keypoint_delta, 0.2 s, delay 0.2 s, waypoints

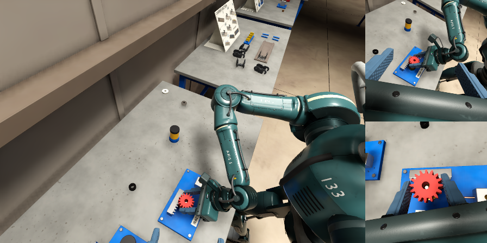R 61 653 233, -67 72 19, 28 1 96, 52. L 40 410 72, 17 44 88, 98 -9 -15, 110. Base. Camera 736, 6 74 67, 100 -7 0

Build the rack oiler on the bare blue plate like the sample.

R500510500501501506498501494 B499500500
